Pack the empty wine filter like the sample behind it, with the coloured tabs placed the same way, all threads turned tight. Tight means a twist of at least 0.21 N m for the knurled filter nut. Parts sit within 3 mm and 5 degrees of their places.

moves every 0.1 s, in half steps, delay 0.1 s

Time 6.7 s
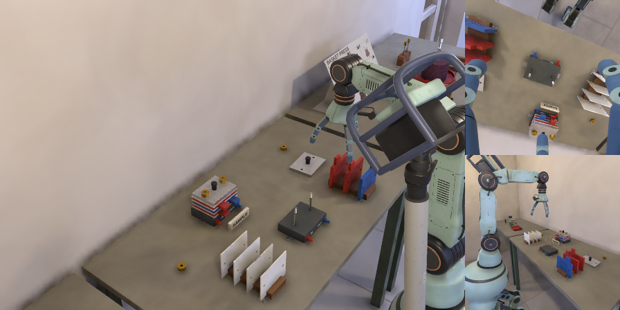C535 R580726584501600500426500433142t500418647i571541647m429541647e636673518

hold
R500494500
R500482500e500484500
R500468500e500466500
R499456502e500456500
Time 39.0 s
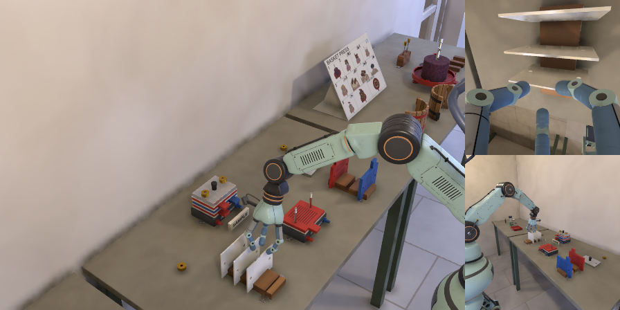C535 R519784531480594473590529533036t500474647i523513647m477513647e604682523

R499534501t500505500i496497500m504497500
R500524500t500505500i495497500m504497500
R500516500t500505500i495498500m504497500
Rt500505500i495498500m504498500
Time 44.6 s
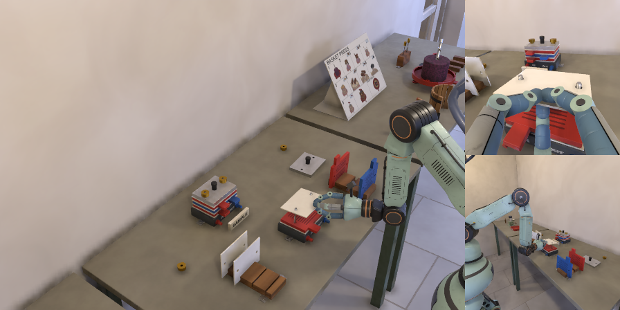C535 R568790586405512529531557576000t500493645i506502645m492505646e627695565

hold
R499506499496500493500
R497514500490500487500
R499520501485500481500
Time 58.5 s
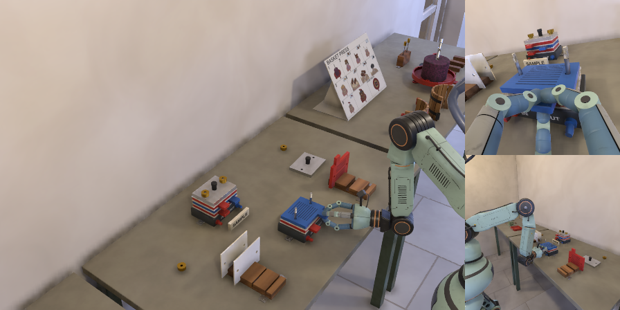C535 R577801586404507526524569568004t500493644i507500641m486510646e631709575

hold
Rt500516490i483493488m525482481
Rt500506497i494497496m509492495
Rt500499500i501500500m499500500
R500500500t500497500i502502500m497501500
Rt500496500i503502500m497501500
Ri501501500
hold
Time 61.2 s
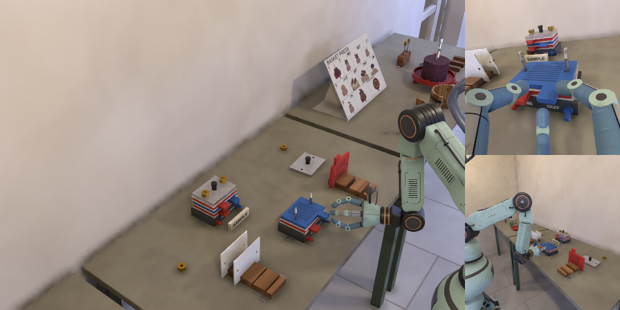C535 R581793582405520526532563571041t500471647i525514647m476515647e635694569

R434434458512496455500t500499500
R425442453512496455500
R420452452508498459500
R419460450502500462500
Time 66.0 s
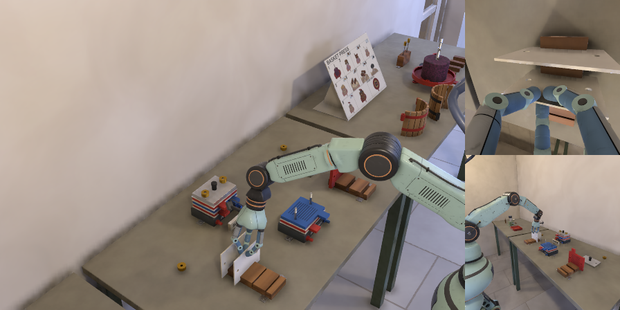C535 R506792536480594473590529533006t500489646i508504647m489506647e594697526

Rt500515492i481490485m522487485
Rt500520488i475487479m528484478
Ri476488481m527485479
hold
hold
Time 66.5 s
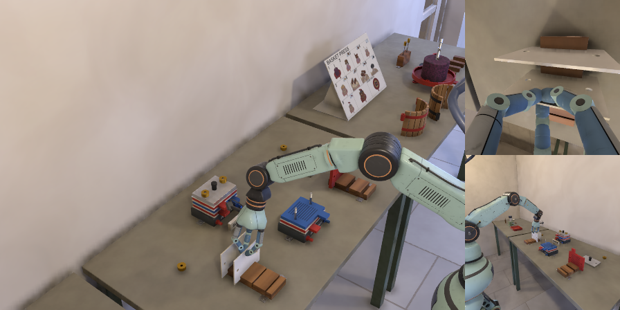C535 R506792536480594473590529533000t500492645i505501645m492505646e594697526

R500480500t500517490
R503460503
R514440512499502499500
R529434522501504499500
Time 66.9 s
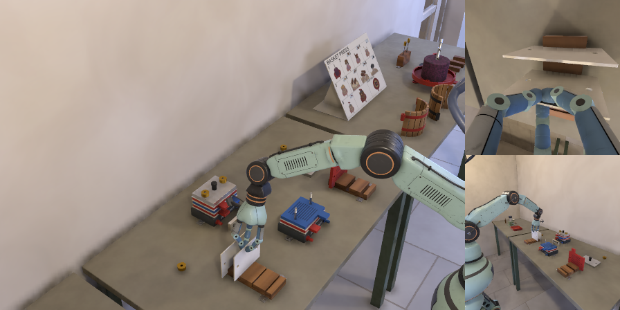C535 R507786536480594473590529532000t500492645i506501645m492505646e595695526

R552450536515506505500t500517489
R567476547529506513500
R571492548541500519500
R568498548546496525500
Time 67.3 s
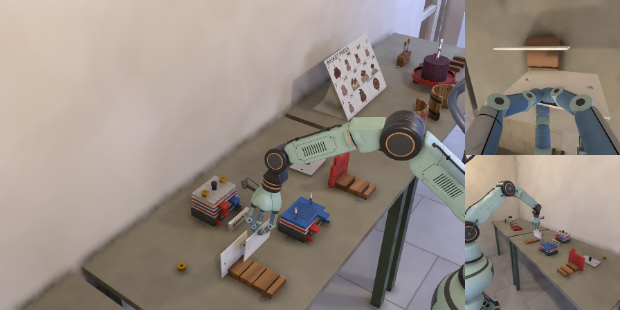C535 R520777547471595492589530535000t500493645i506501645m492505646e610676524

R564502544546492528500
R564504544546490528500
R561506544540488528500
R560508545539488529500
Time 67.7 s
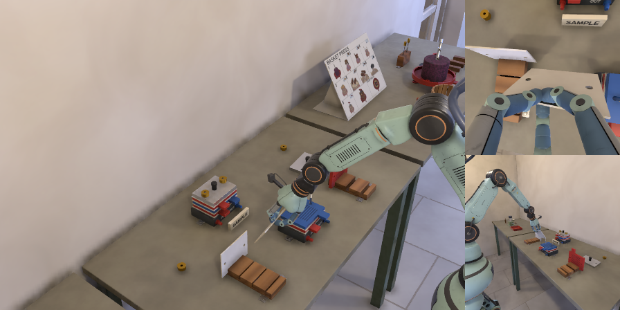C535 R533777557450585518578535552000t500493645i506501645m492505646e623664520

R561510546536488529500
R559510544531486529500
R556512544528486532500
R554512545523488533500
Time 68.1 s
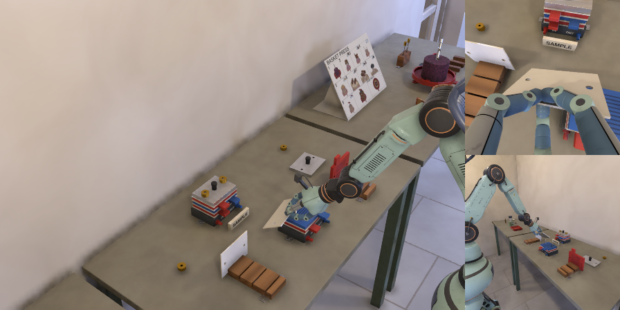C535 R546779566430565531564537568000t500493645i506501645m492505646e628663525

R552512542519492534500
R552512542518492536500
R550514541515494538500
R549518539510494543500
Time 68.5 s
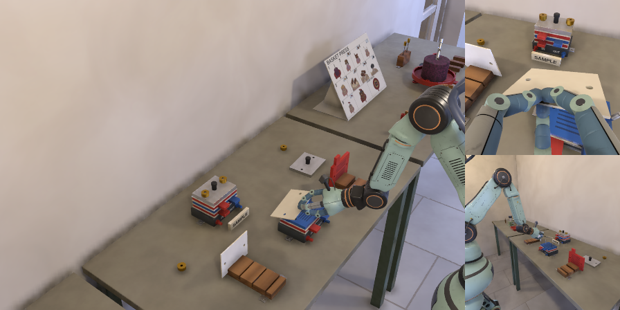C535 R555780574416544532551542576000t500493645i506501645m492505646e627668535

R547520538508496545500
R543520536506496547500
R531516526505498540500
R518512516504498527500
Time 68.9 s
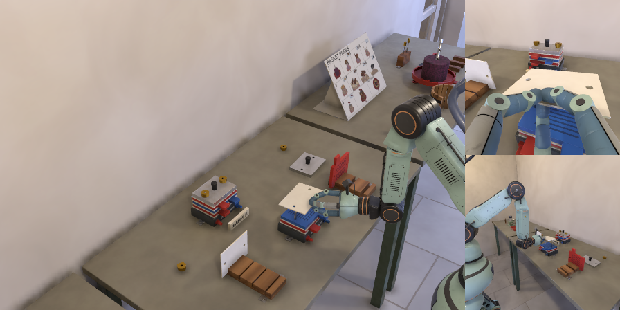C535 R565783581406513531533552579000t500493645i506501645m492505646e625685556

R507508507503498514500
hold
R500502500
hold
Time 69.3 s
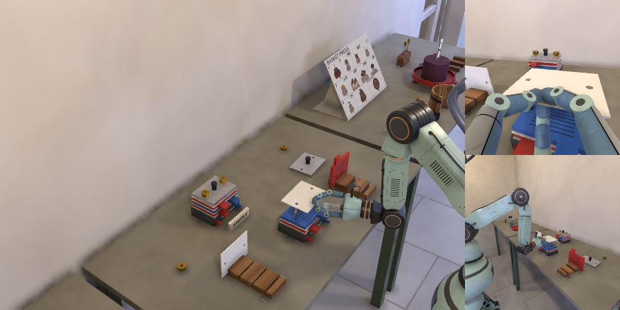C535 R567784583405504530527554580000t500493645i506501645m492505646e624694563

hold
hold
R499508501500502500500
R496514501499504499500
R497514500
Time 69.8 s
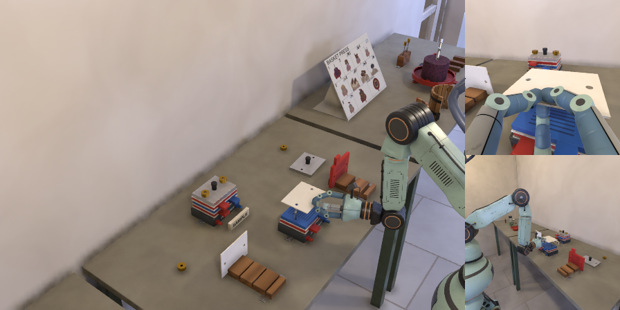C535 R566785583405504531528554579000t500493645i506501645m492505646e624695563

R500510500499500499500
R501512501497500497500
R500512503494500494500
R499510501492500489500
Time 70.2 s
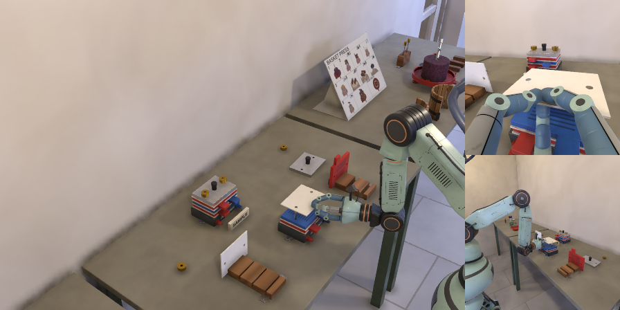C535 R566789583405507532530555578000t500493645i506501645m492505646e623697563

R500506500490500487500
R500504500
R500502500497500497500
hold
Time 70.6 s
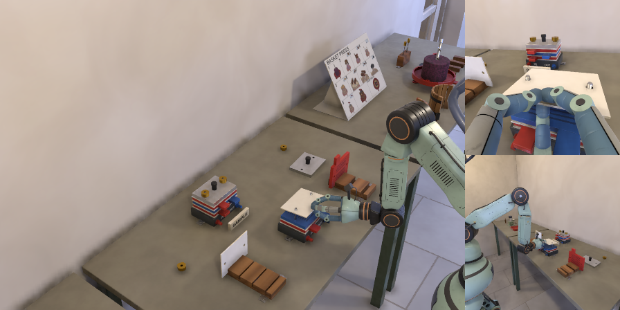C535 R566790583406514531534557575000t500493645i506501645m492505646e624693562

hold
hold
hold
R499506501494500494500
R499512501489500486500
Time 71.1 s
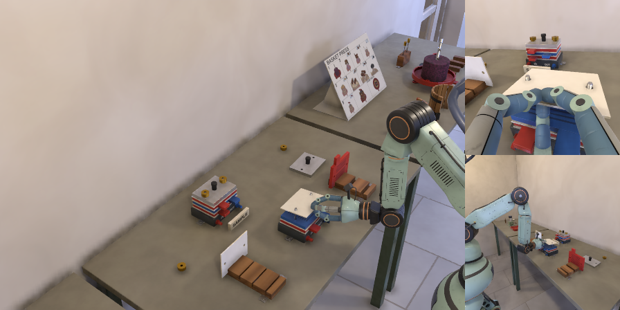C535 R566790583406515531534557575000t500493645i506501645m492505646e624693562

R499514501488500484500
R500512500488500484500
R500506500
R500502500
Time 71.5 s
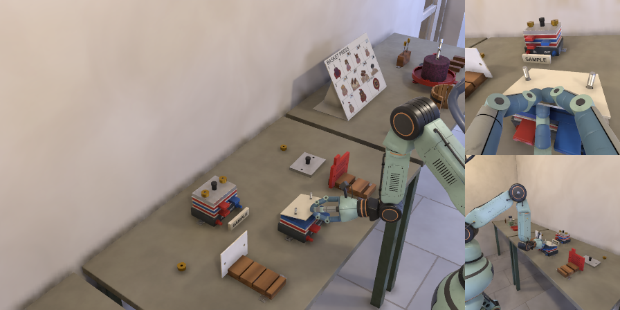C535 R566793583408528529540559570000t500493645i506501645m492505646e625688559

hold
hold
Rt500513493i482491487m520488486
Rt500504498i493497496m507496496
Rt500499500i501500500m499500500
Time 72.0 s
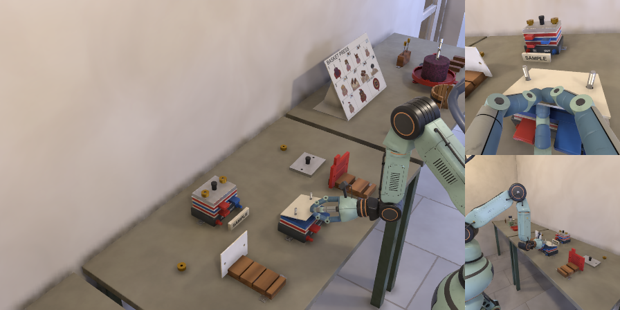C535 R566793583409528529540559570000t500492645i506501645m492505647e625688559

Rt500497500i502502500m498501500
Rt500495500i504502500m497502500
Rt500495500i507505500m495503499
Rt500495501i507505501m495502499
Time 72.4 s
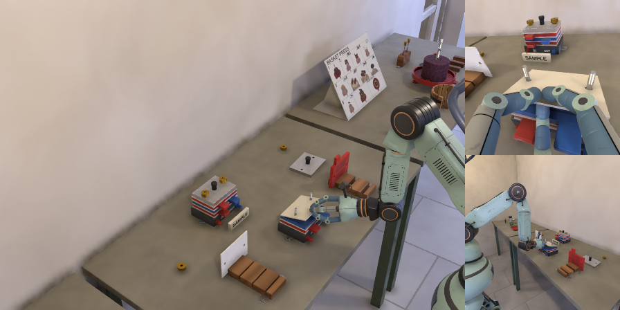C535 R566793583409528529540559570008t500488645i509503646m488507647e625688559

Ri505504501m497501500
Rt500498501
R504500499
R513500496t500499500i500501500
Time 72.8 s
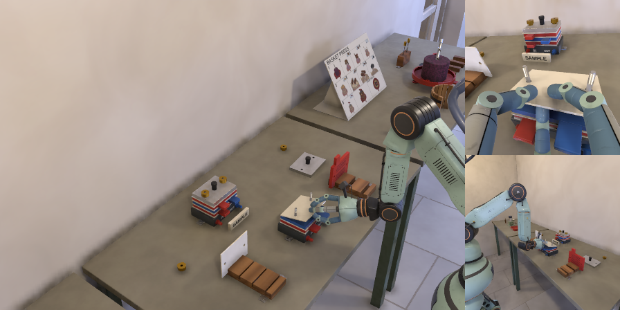C535 R566793583409528529540559570018t500484646i515508646m484509647e625688559

R521498493t500499500
R527498491
R527498491
R526498492
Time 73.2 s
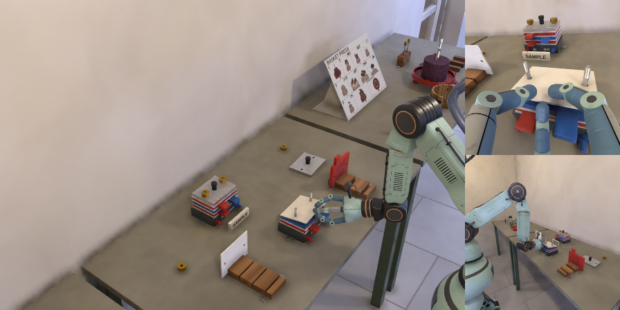C535 R570793582409528529540559570019t500483646i515508646m484509647e627688560

hold
R503500497
hold
R500500500
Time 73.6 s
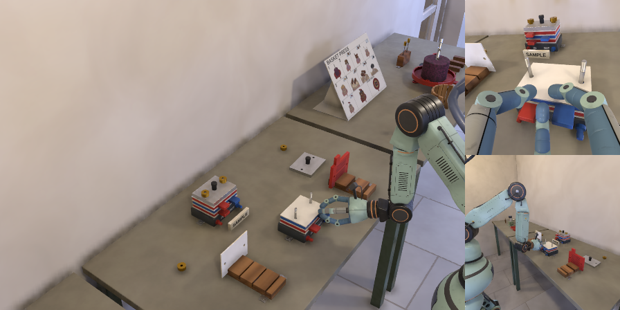C535 R573792580409528529540559570019t500483646i515508646m485509647e629687561

R501498501t500494500i506503500m495503500
R503484506503502494500t500485500i513508500m487507500
R505466514507502487500
R508444531513504476500
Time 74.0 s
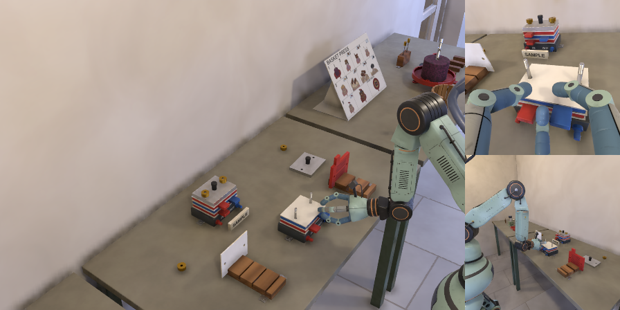C535 R574790581410530530543557570037t500473646i522513646m477513647e630685559

R513434548515508466500
R517438561515512461500
R518452568514516456500
R518462574509518455500
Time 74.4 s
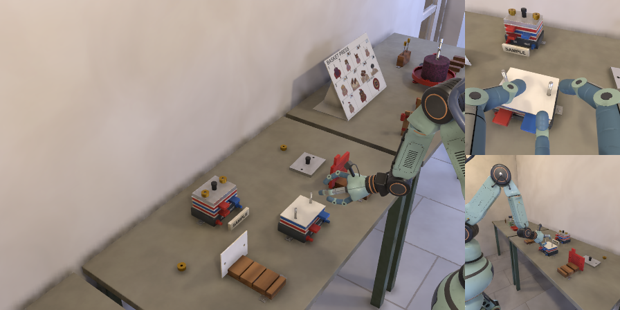C535 R577778593422548540559536573048t500468646i528516646m472516647e639667545

R520470573504518455500
R518478574499520456500
R518484577495522457500
R520488578491524459500
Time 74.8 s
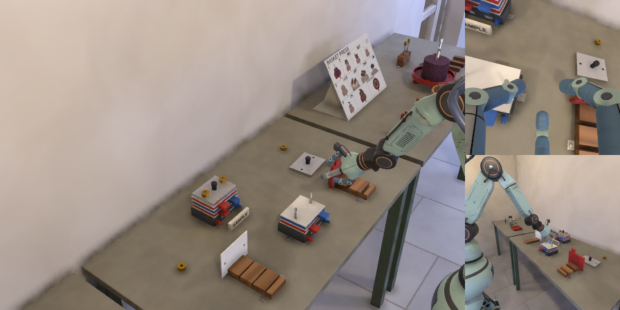C535 R582773610447569550576512564049t500468646i528516646m472516647e643660535

R520492578489526460500
R518496580485528462500
R517500581481528463500
R517504581479528464500
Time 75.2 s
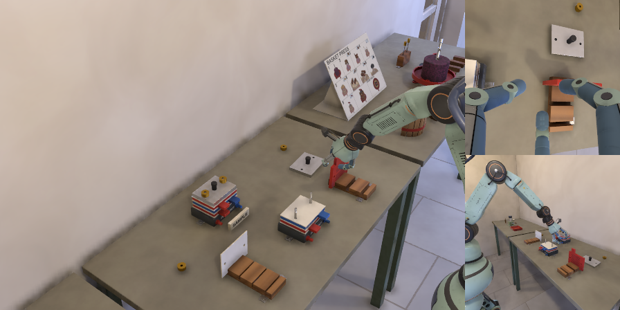C535 R588772629484586548588491546049t500468646i528516646m472516647e638666541

R518508580478530466500
R517514572479530470500
R516516565478528474500
R512514550482524481500
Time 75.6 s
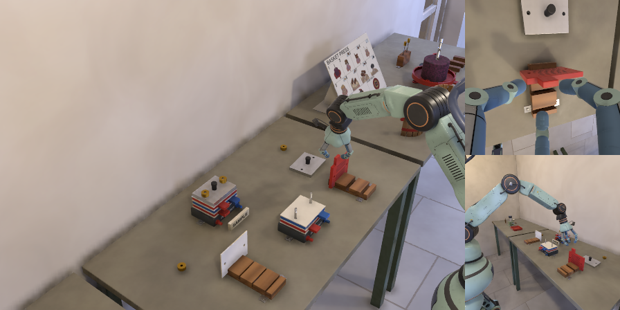C535 R592775645514593533593476529049t500468646i528516646m472516647e629683557

R509512533488518487500
R505506514
R501502504499502499500
hold
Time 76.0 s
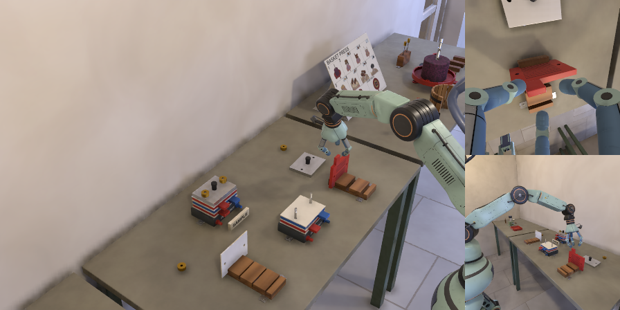C535 R594776649521594526593472523049t500468646i528516646m472516647e626692563

hold
R499518501t500504500i496497500m505497500
R500536500501498499500
R500542500t500504500i496497500m505497500
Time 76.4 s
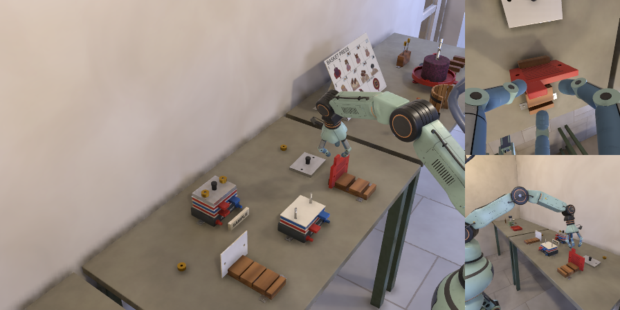C535 R594779649522594526593472523044t500470646i526515647m474515647e626693563

R500534500t500504500i496498500m505497500
R500524500t500504500i496498500m505497500
R500514500t500504500i496498500m505497500
R500506500t500504500i496498500m505497499
